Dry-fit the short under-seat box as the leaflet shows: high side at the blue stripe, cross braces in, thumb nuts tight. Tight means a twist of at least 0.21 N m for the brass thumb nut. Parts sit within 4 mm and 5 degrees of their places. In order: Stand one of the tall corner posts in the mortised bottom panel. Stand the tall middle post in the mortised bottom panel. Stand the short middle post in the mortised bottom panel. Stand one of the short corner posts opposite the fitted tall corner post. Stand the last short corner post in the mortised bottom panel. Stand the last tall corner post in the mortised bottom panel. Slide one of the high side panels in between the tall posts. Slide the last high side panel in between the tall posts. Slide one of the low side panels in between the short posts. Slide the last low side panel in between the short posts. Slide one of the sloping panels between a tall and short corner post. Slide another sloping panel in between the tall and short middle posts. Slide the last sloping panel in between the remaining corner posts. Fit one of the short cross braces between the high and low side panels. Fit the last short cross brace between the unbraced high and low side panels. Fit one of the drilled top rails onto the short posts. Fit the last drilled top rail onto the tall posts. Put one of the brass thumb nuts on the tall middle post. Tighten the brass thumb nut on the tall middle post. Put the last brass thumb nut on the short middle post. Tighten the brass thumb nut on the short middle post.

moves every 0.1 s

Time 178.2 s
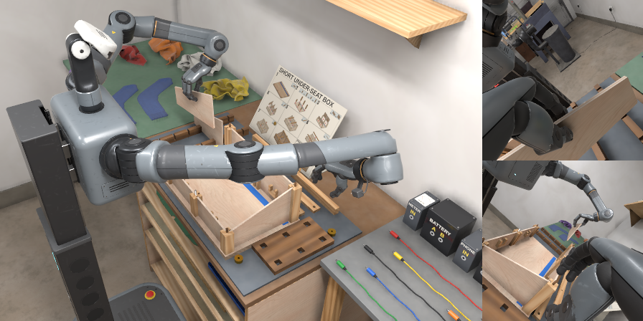C539 R561724503479595523436469570046t517516623i526578625m506578625r487540566e503678474 L457732643500600500583500556000t517461623i524444624m506446625r487449621e397667649

L519487452500476500500
L520492450499475500500
L519494450499476500500
L519494450499476499500e505494496
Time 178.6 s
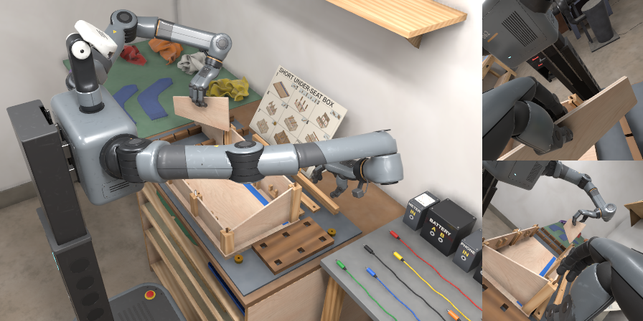C539 R561724503479595523436469570046t517516623i526578625m506578625r487540566e503678474 L465727622499600501559500581000t517461623i524444624m506446625r487449621e400666648

L520494449499475499500
L520494450500475499500
L520494449500475499500
L520494450499475499500
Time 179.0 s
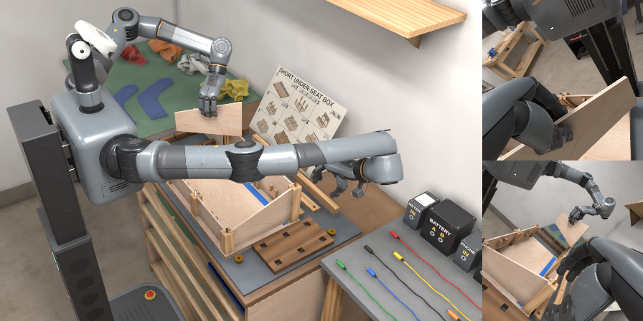C539 R561724503479595523436469570046t517516623i526578625m506578625r487540566e503678474 L474724600500600501525499597000t517461623i524444624m506446625r487449621e403663646

L520494450499475499500
L520494449499475499500
L519495450499475499500e512485487
L519495450500475499500
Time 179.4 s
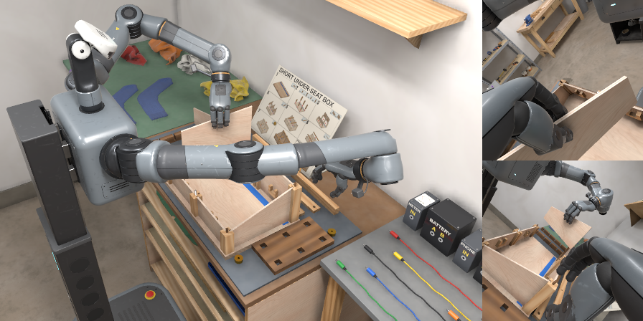C539 R561724503479595523436469571046t517516623i526578625m506578625r487540566e503678474 L482722578499600501489499599000t517461623i524444624m506446625r487449621e407658641

L518498455500478499500
L515503461499481499500
L511510474499487498500
L506516486500493498500
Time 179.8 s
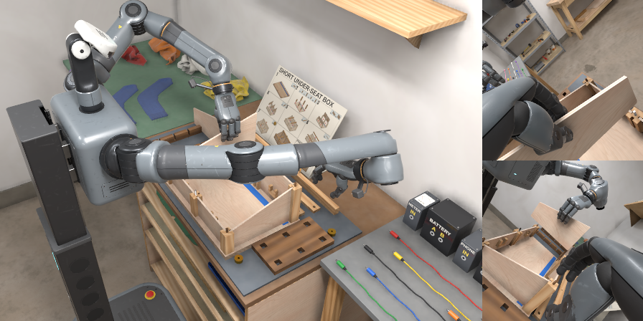C539 R561724502479595523436469570046t517516623i526578625m506578625r487540566e503678474 L489723562499600500462499593000t517461623i524444624m506446625r487449621e414653634

L502515495500497499500
L501510499m500511494
L500505500
hold
